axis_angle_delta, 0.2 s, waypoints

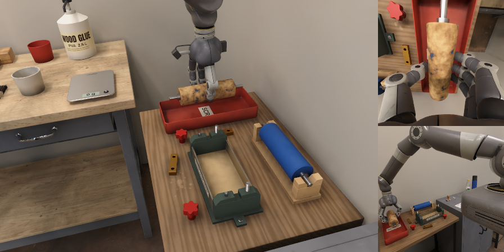R 667 322 99, 0 0 -100, 6 100 0, 52, tips 0 -40 175, 30 35 178, 0 35 178, -30 35 178. Base. Camera 389 -478 564, 21 79 -58, 95 -30 -7

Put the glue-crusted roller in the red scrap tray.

position: -0.1 -0.1 -0.9; gripper: 3.7; thumb: 0.0 2.9 -0.8; index: 0.0 -1.8 -0.4; middle: 0.0 -1.6 -0.4; ring: 0.0 -1.7 -0.4
base: 0.0 0.0 0.0
